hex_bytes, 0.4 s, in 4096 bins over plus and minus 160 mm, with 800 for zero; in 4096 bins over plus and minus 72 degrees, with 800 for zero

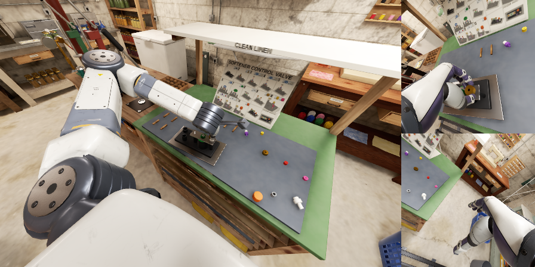R 421 208 -96, 0 100 0, 60 0 80, 96, tips 15 -12 123, 21 106 124, 4 106 125, -13 107 122, -28 104 102. L 51 430 385, 1 100 3, -13 3 -99, 18, tips 15 -29 124, 23 -62 125, 6 -63 125, -10 -43 56, -22 -41 51. Base. Head 37 47. Camera 1403, 0 73 68, 100 0 0

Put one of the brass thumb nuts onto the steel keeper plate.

8008008008008008000008008008008008008008008008008008008008008008007FE80285A800800800F83800800800800800800800800800800800800800800800800800800800800
